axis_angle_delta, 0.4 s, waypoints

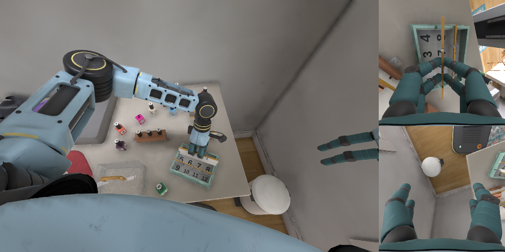R 321 -365 295, 0 0 -100, 0 100 0, 112, tips 19 -66 131, 19 66 131, -19 66 131, -19 -66 131. L 338 14 79, -35 0 -94, -92 18 35, 0, tips 19 8 129, 19 -5 130, -19 -5 130, -19 8 130. Base. Camera 120 -13 641, 51 14 -85, 23 -97 -2

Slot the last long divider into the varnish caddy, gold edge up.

right position: 0.0 0.0 0.0; rotation: 0.79 -0.46 0.40 0.1; thumb: 0.0 0.0 0.0; index: 0.0 0.0 0.0; middle: 0.0 0.0 0.0; ring: 0.0 0.0 0.0
left position: 0.2 0.6 -0.8; rotation: 0.84 -0.53 -0.14 0.6; gripper: 0.0; thumb: 0.0 -2.6 -1.8; index: 0.0 3.8 -3.3; middle: 0.0 4.0 -3.5; ring: 0.0 -3.9 -3.3
base: 0.0 0.0 0.0
